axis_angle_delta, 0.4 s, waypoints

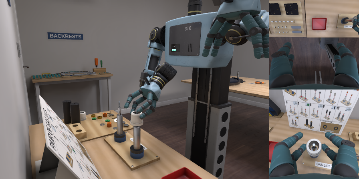R 425 79 194, 79 14 -60, 18 -98 0, 55, tips 19 -36 131, 19 36 131, -19 27 132, -19 -28 132. L 321 371 412, 0 0 -100, 0 -100 0, 112, tips 19 66 131, 19 -66 131, -19 -66 131, -19 66 131. Base. Camera 758 632 416, -50 -84 -21, -86 51 0

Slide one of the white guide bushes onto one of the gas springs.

right position: -0.1 0.0 -5.1; rotation: 0.14 0.79 0.60 0.2; gripper: 5.5; thumb: 0.0 0.0 0.0; index: 0.0 0.0 0.0; middle: 0.0 -1.6 -0.4; ring: 0.0 1.5 -0.4
left position: 0.0 0.0 0.0
base: 0.0 0.0 0.0
